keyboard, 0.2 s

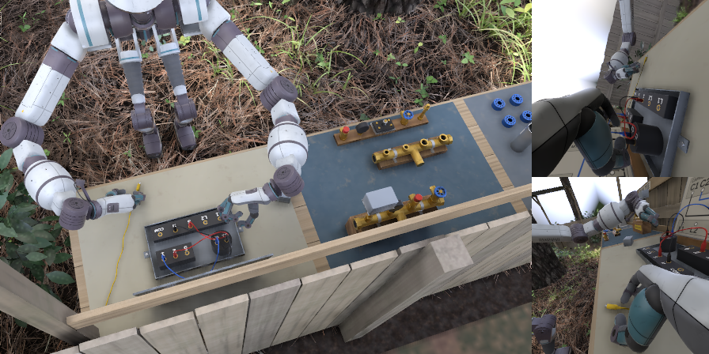R -398 1676 759, 9 74 67, 99 0 -13, 12, tips 24 36 134, 26 81 135, 9 55 92. L -14 1580 604, -32 69 -65, 95 27 -17, 13, tips 24 -35 133, 26 -82 135, 9 -54 93. Base. Camera 1701, 6 89 45, 100 -6 0

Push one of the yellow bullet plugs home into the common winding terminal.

R> a1 x1 L> d5 r6 w12 i9 q8 j4
